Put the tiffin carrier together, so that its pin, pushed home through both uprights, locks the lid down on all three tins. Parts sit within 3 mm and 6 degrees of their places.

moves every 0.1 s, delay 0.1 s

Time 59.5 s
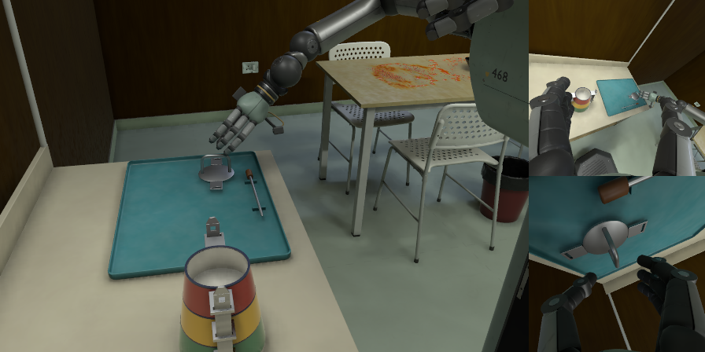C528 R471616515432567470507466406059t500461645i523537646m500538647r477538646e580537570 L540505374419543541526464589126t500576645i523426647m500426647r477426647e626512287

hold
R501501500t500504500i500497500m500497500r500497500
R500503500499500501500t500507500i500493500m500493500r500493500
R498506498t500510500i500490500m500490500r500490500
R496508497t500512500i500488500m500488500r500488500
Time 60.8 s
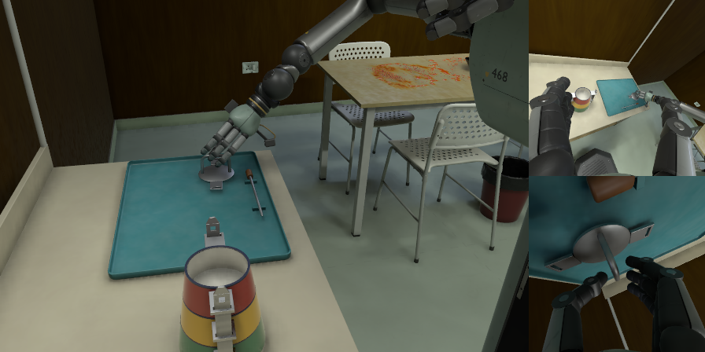C528 R466623512431566470508465407026t500477645i523521646m500521647r477522646e570536568 L540505374419543541526464589126t500576645i523426647m500426647r477426647e626512287

R501499500t500500501i500501500m500499500r500499500
Rt500503499i500498500m500497500r500497500
Rt500498501i500500501m500501501r500500501
Rm500501500
Rm500501500
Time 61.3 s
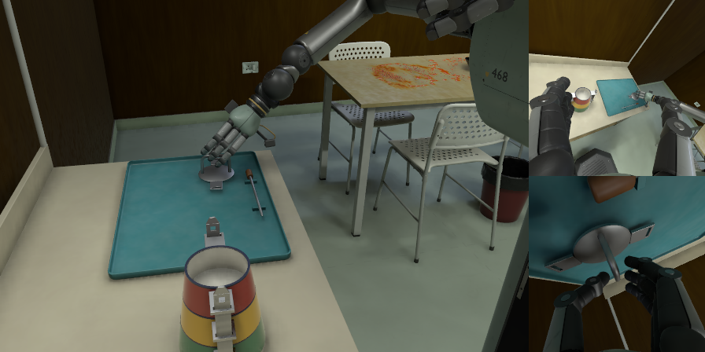C528 R466623512431566470508465407022t500480645i523520647m500520647r477520647e570536568 L540505374419543541526464589126t500576645i523426647m500426647r477426647e626512287

R501498501
hold
Rt500499500
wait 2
R500500500t500504500i500496500m500497500r500496500
R500500501t500505500i500494500m500495500r500494500
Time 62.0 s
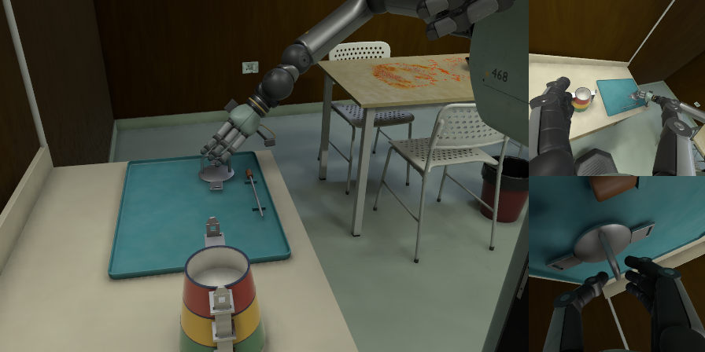C528 R466623512431566470508465407023t500478645i523520647m500520647r477520647e571536568 L540505374419543541526464589126t500576645i523426647m500426647r477426647e626512287

hold
Rt500505500i500494500m500495500r500494500
R501499500t500505500i500494500m500495500r500494500
Rt500505500i500494500m500495500r500494500
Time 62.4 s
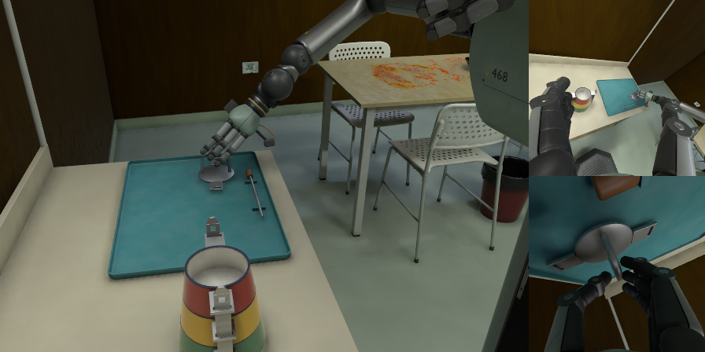C528 R465623513431566470508465407013t500484645i523513647m500515647r477513647e570536568 L540505374419543541526464589126t500576645i523426647m500426647r477426647e626512287

Rt500505500i500494500m500499500r500494500
Rt500505500i500494500m500501500r500494500
Rt500505500
Rt500505500r500497499
